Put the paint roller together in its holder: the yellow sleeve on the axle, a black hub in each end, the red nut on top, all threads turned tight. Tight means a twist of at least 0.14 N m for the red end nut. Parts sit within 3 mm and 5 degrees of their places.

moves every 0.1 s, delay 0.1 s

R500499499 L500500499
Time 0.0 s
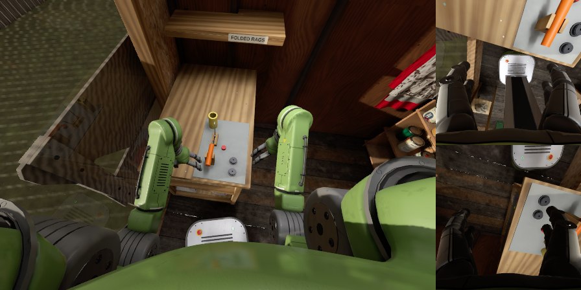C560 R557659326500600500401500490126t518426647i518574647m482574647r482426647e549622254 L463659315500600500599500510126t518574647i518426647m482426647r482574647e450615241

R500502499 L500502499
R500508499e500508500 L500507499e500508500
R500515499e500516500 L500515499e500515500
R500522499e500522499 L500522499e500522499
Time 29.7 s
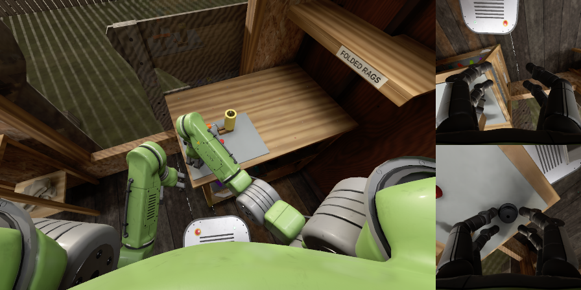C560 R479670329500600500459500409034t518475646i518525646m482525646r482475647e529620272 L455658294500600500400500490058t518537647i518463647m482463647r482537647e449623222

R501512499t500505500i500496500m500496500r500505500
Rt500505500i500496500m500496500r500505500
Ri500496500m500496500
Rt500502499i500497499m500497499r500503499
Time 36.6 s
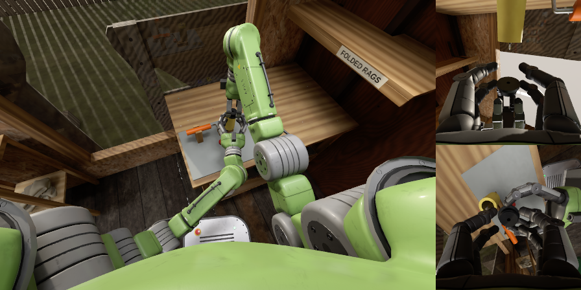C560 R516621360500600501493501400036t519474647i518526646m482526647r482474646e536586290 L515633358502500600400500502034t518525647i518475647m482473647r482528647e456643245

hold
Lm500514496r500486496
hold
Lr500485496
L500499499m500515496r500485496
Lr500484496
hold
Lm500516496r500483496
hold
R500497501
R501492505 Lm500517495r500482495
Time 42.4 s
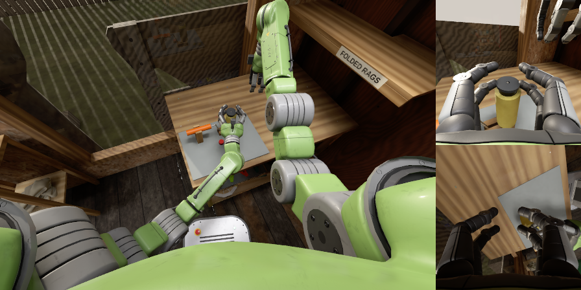C560 R542622394500600501493501400033t519475647i518524646m482524646r482475647e545580320 L515640374502500600600500498034t518525647i518475647m482473647r482527647e462639254

Lr500470488
Lm500534486
hold
Lr500469488
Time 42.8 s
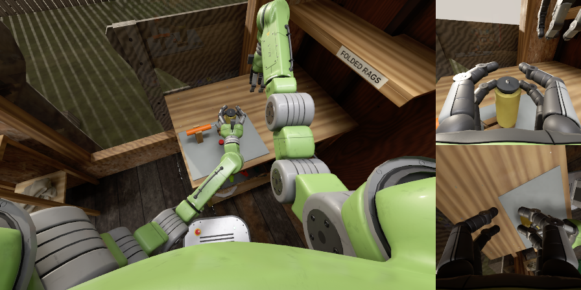C560 R542622394500600501493500400033t519475647i518524646m482524646r482475647e545580319 L515640374502500600600500498034t518525647i518475647m482473647r482527647e462639253

hold
L499500499t500504500i500496500m500531487r500473489
Lt500510500i500490500m500525489r500479491
Lt500512500i500487500m500520491r500484493
Lm500517492r500485493
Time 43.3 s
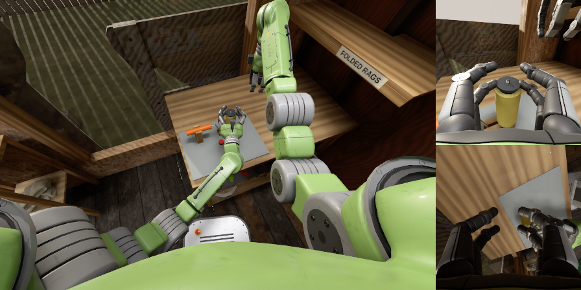C560 R542622394500600500493500400033t519475647i518524646m482524646r482475647e545580319 L515640374502500600600500498042t518529647i518472647m482474646r482528646e462639253

Li500495500m500515494r500486495
Lm500513495r500488496
Lm500511496r500489497
Lm500509497r500491497
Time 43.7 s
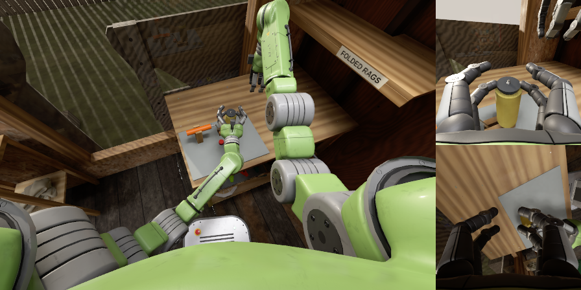C560 R542622394500600500493500400033t519475647i518524646m482524646r482475647e545580319 L515640374502500600600500498059t518537647i518463647m482474644r482528645e462639253

Lm500507498r500493498
Lm500505499r500495499
Lm500503499r500497499
Lm500501500r500498500
Lm500499500r500500501
Lm500498501r500502501
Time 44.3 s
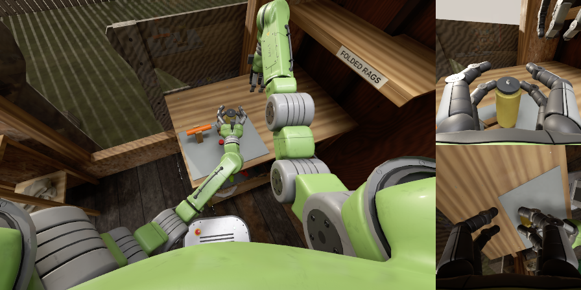C560 R542622394500600500493500400033t519475647i518524646m482524646r482475647e545580319 L515640374502500600600500498059t518538647i518463647m482472645r482529645e462639253

Lm500496501r500503501
Lm500495502r500505501
Lm500493501r500507501
Lm500494501
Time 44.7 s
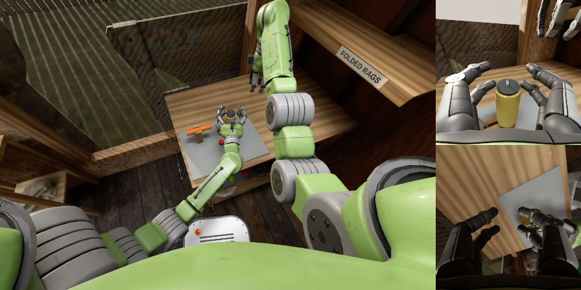C560 R542622394500600500493500400033t519475647i518524646m482524646r482475647e545580319 L515640374502500600600500498059t518538647i518463647m482468646r482532646e462639254

Lr500504500
hold
R497500496500502500500t500498500i500502500m500502500r500498500 L498498495t500502500i500497500m500497500r500503500
R489504487500505500500 L496496481
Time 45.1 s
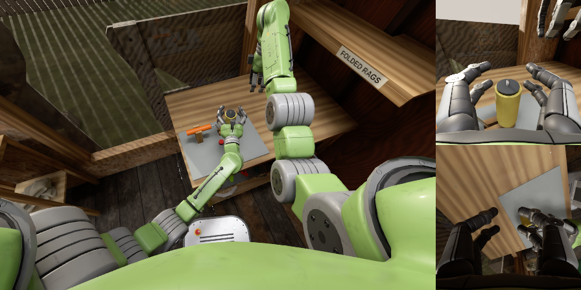C560 R542622394500600500493500400033t519475647i518524646m482524646r482475647e545580319 L515640374502500600600500498059t518538647i518463647m482463647r482537647e462639253

R480508475500510500500 L489494467t500502500i500498500
R471512464500517500500e488517471 L475492456e486503484
R465513457500523500500e487514464 L462490454e482503481
R463515454499527500500e487513462 L450490458e456499455
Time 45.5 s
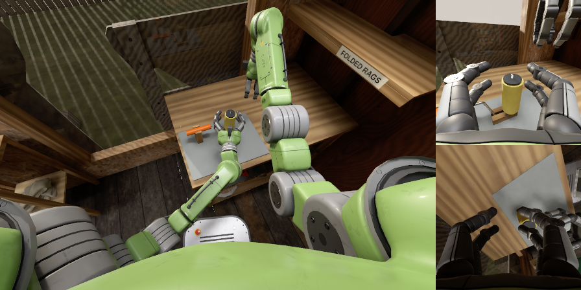C560 R534625385500600501479501402037t519473647i518526646m482526647r482473647e542585311 L510638362502500600600500498063t518540647i518460647m482461647r482539647e455640245

R463516454499530500500e488516463 L442490466e457494452
R463517455499531500500 L439490473e465489451
R464519456498530500500 L439491477e475487451
R466522457498527501500 L439491478e486483447
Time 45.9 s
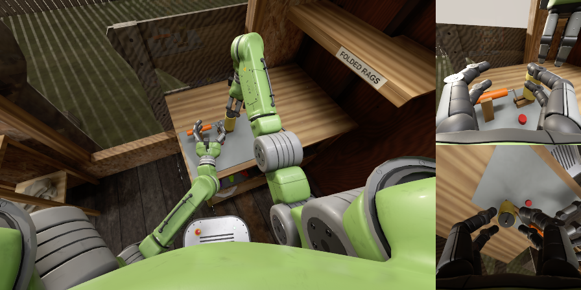C560 R520632368500600501442501419037t519473647i518526646m482526647r482473647e537593296 L489635349503501600600500497064t518540647i518460647m482461647r482540647e439639227

R471525462499521501500 L443491479
R481530475499513500500e497525482 L455492481
R491536487499507500500e499524490 L469493485
R497546496e501526494 L484496492
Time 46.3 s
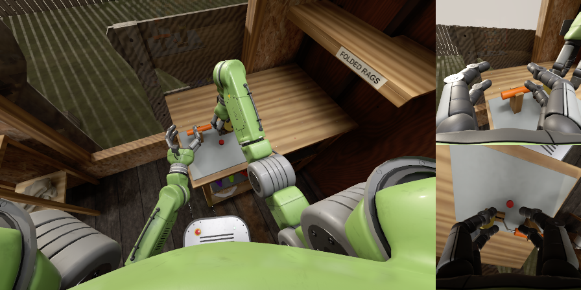C560 R508642353500600501420500440037t519473647i518526646m482526647r482473647e535604285 L466631340503500600600500497064t518540647i518460647m482460647r482540647e437631206

R500551499 L495499498
R500544500
R500530500
R500515499
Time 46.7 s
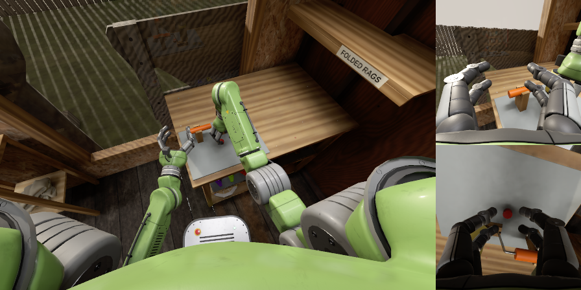C560 R507660352500600499419500442037t519473647i518526646m482526647r482473647e535614283 L462629338502500600600500498064t518540647i518460647m482460647r482540647e438629202

hold
hold
R501499499
hold
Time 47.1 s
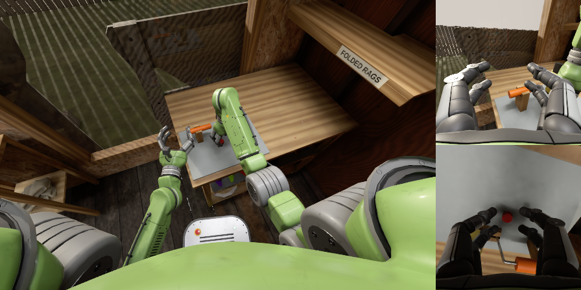C560 R507664352500600500419500442037t519473647i518526646m482526647r482473647e535616282 L462629338502500600600500498064t518540647i518460647m482460647r482540647e438629202

hold
R501500500 L500500500
R502500500
hold
hold
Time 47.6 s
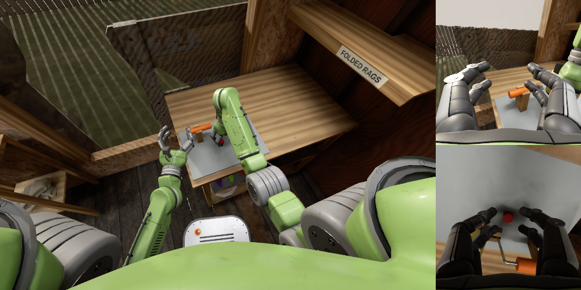C560 R508664353500600500419500442037t519473647i518526646m482526647r482473647e536616282 L462629339502500600600500498064t518540647i518460647m482460647r482540647e438629202

R500499499
hold
R500509499
R501523499t500501500i500499500m500499500r500502500
R501528499t500507500i500494500m500493500r500507500
R501523499t500512500i500489500m500488500r500512500
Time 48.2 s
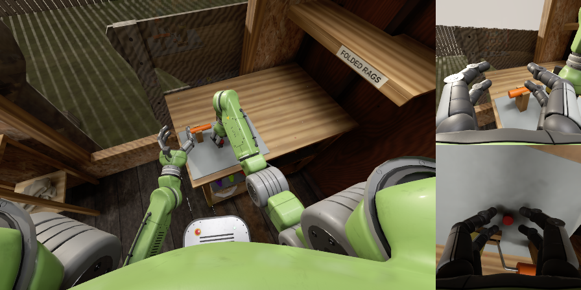C560 R508669353500600500419500442037t519474647i518526646m482526647r482474647e536618282 L462629339502500600600500498064t518540647i518460647m482460647r482540647e438629202

R500514499t500506498i500492498m500492498r500508497
R500506499501500500500t500501500i500499500m500499500r500502500
Rt500502500i500498500
Rt500507498i500491498m500489497r500511497
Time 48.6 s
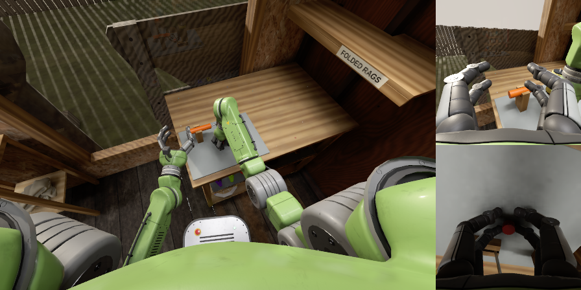C560 R508675353500600500419500442020t519482646i518518645m482520646r482481646e536621281 L462629339502500600600500498064t518540647i518460647m482460647r482540647e438629202

Rt500518492i500475489m500473488r500527488
Rt500524487i500465480m500461479r500538478
Rt500516491i500476486m500465481r500534481
R501499499t500508496i500487493m500472486r500528486
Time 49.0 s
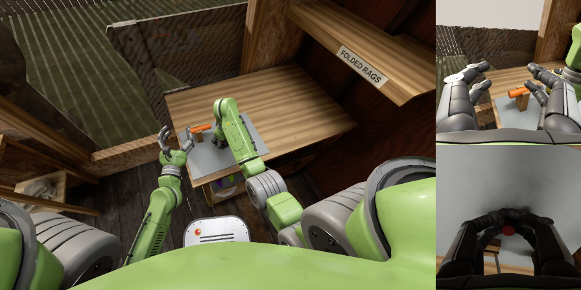C560 R508676353500600500419500442000t519493642i518504641m482517646r482483646e536621281 L462629339502500600600500498064t518540647i518460647m482460647r482540647e438629202

Rt500501499i500497498m500481492r500519492
Rt500494502i500507503m500491497r500509497
Rt500490503i500513504m500497499r500503499
R500490499t500492503i500511504m500496499r500504499
